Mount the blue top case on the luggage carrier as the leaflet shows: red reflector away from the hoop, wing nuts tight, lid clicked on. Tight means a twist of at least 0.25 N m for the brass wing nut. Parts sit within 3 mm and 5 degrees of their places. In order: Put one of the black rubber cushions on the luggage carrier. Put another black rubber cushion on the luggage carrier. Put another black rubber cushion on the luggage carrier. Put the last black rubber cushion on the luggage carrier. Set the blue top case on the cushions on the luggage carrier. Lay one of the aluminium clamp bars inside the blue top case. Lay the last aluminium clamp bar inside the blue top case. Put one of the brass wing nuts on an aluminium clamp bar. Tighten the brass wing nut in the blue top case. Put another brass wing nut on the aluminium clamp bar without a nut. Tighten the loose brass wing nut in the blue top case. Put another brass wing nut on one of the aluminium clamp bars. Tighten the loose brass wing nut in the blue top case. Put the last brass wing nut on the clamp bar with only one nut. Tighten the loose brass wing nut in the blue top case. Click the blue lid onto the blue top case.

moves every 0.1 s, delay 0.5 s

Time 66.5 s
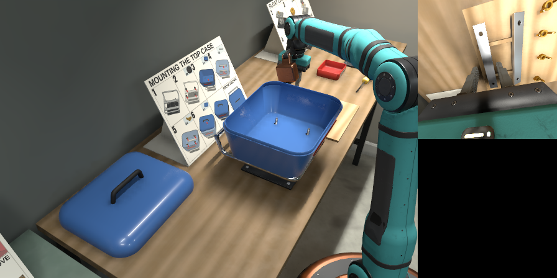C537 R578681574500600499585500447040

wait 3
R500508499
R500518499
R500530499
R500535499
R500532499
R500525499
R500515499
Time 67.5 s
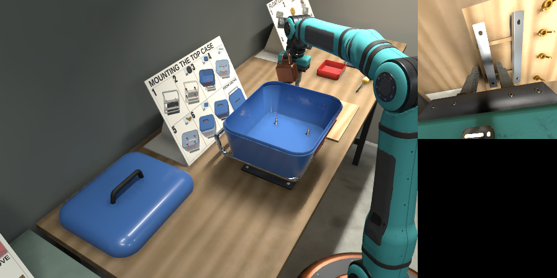C537 R578681574500600499585500447040

hold
hold
hold
hold
R501498499501500500479
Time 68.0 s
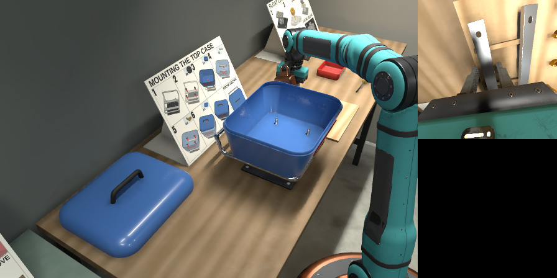C537 R578693574500600499585500447040

hold
hold
hold
R500499499
hold
hold
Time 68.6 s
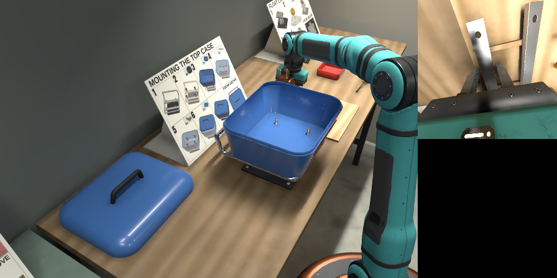C537 R578695574500600500585500447031

hold
R500485498
R499470497
R498449494
R498435491
R497428489
R496425487
R494426484
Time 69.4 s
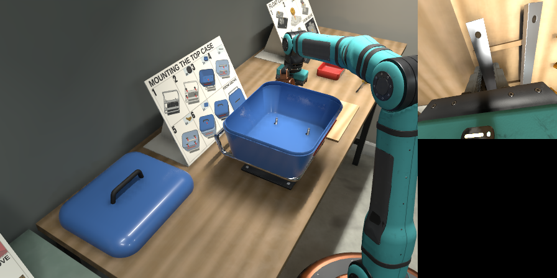C537 R578694574500600500585500447027

R492428480499500500500
R489432470
R485439460
R481450449
R477462441
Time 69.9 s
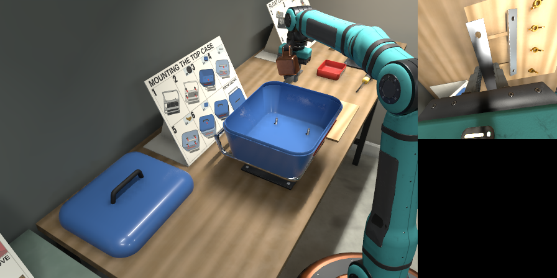C537 R577669571500600500585500447027

R474474435
R473483432
R473492430
R473497429
R473503429
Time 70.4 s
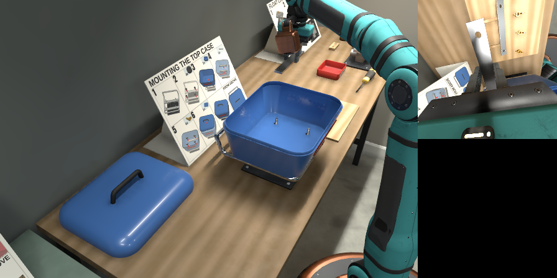C537 R570644555500600500585500447027

R473507430
R473514431
R474522433
R476533438
R479544445
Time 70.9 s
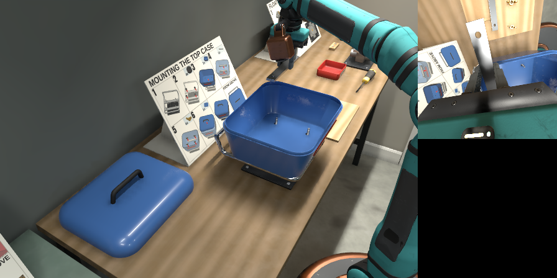C537 R561640531500600500585500447027

R482553455
R486558464
R491555476
R496545486
R499528493
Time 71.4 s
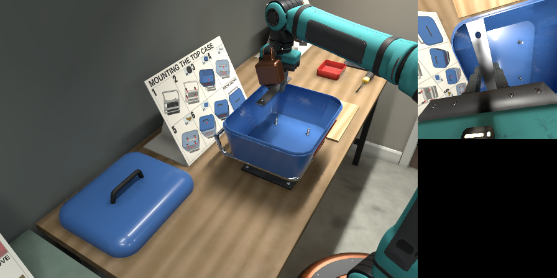C537 R550648505501600500584500446027

R500514497
hold
hold
hold
hold
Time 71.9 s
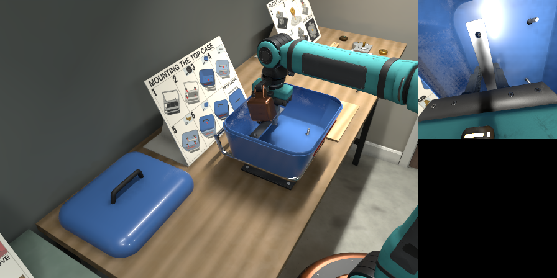C537 R546668494500600500585500447027

hold
hold
R501499500
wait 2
R500502501
R500506502
R500510502501500500500
R500510500
R501507499
hold
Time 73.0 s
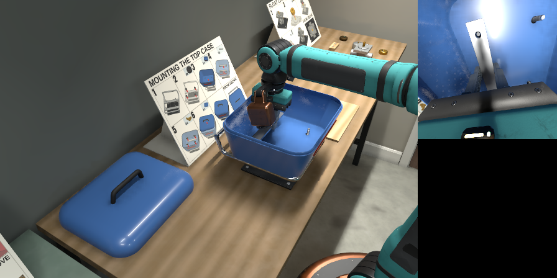C537 R546671493500600499585500447027

hold
hold
R501505499
R501510499
R500510499
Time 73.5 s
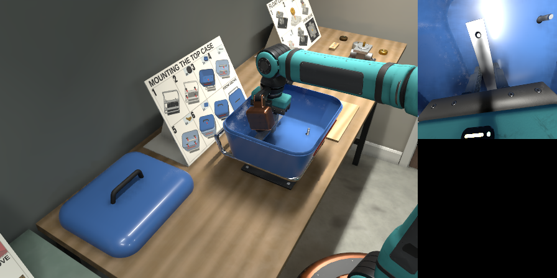C537 R546675494500600500585500447027

R500506500
hold
hold
hold
R501499499500500500515
R501499499500500500512
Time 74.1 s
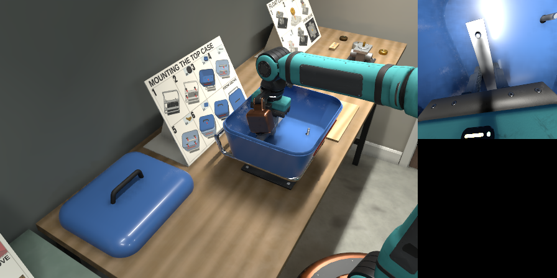C537 R546678494500600500585500447027

hold
hold
hold
hold
R501486501
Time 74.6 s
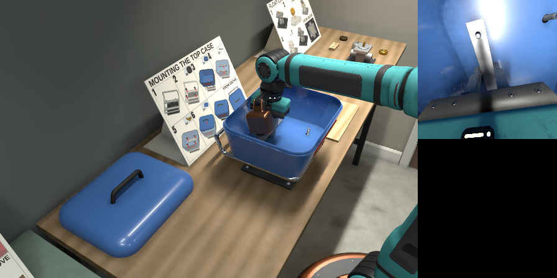C537 R546678494500600500585500447039

R503472503
R509456511
R517448521
R525446531
R531448539500501500500
R535454544
R538460548
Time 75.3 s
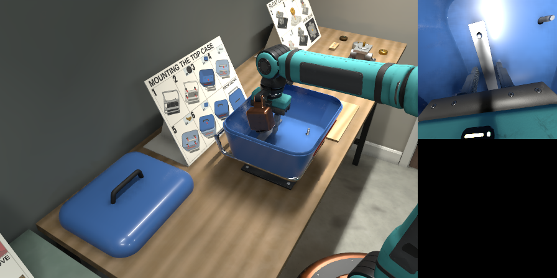C537 R546674495500600500585500447039

R540468552
R542475554
R543485556
R544496557
R543510556500501499500
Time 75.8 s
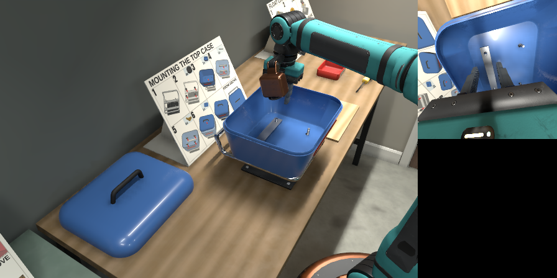C537 R557652510499600500584500446039

R542522554
R539533551
R537541547501501499500
R534548543
R532552540
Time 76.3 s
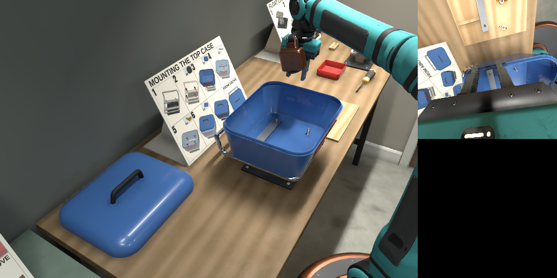C537 R573647532499600499584500446039

R529555537
R526556533
R520550524
R513542514
R506526506
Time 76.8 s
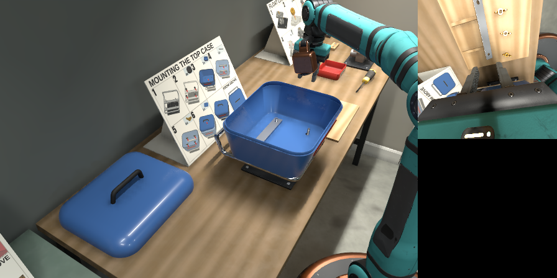C537 R586660549500600499584500445039

hold
hold
hold
hold
hold
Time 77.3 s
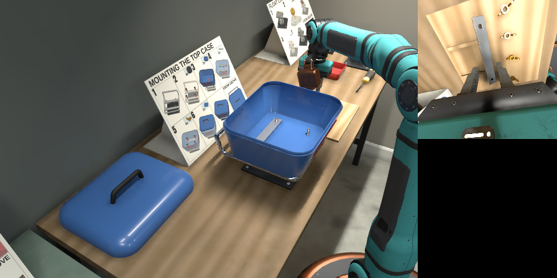C537 R595680560500600499583500445039

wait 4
R500498498
hold
hold
R500509498
R500521498
R500533498
R500538497
R502532497
R504523496
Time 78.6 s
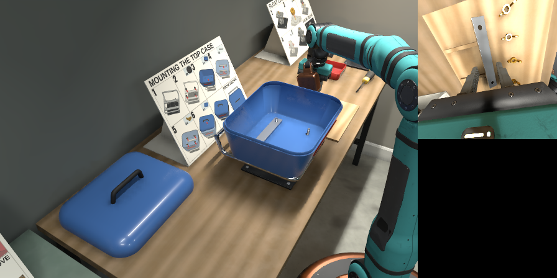C537 R595683560500600500583500445039

R506512495
R508504494
R509500493
R510499492
hold
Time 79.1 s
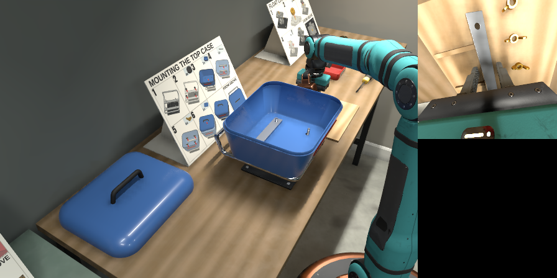C537 R595694560500600500583500445039

hold
R502498501
R501498506
R501498509
R500499510
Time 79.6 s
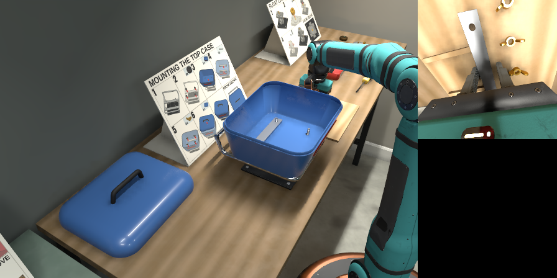C537 R597697558500600500583500445040

hold
hold
hold
hold
R500498499500500500479
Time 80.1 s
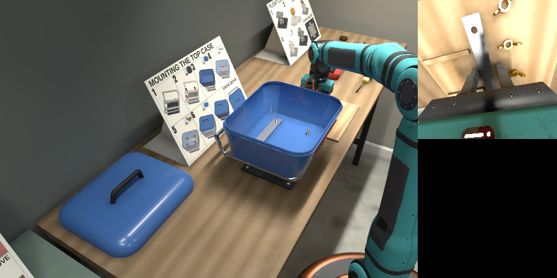C537 R599697559500600500583500445039

hold
hold
hold
hold
hold
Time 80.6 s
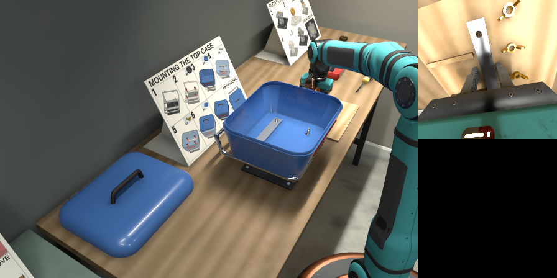C537 R598697561500600500583500445038

R500484498
R500468497
R499447495
R498434492
R497426490
R496424487
R495423484
R493425480
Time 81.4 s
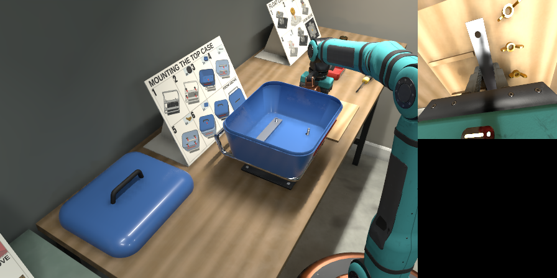C537 R598692561500600500583500445027

R490429471
R487436462500499500500
R483446450
R479457441
R477470434
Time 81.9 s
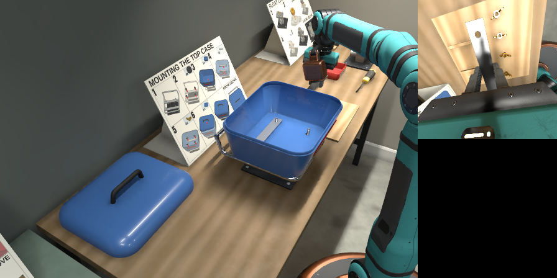C537 R597664557500600500583500445027

R475481429
R474491427
R474497426
R474503427
R474508427
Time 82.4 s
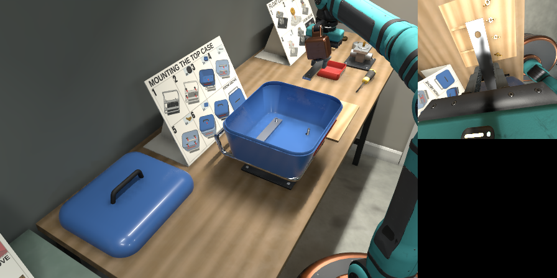C537 R592643542501600500584500446027

R475515428
R475523430499499501500
R478534436
R480545444
R484556453
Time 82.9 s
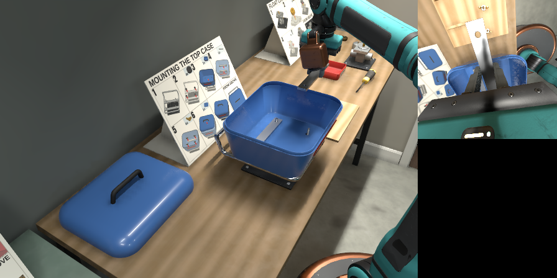C537 R581639512501600500584499445027

R487561462
R491557474
R495547485
R498531494
hold
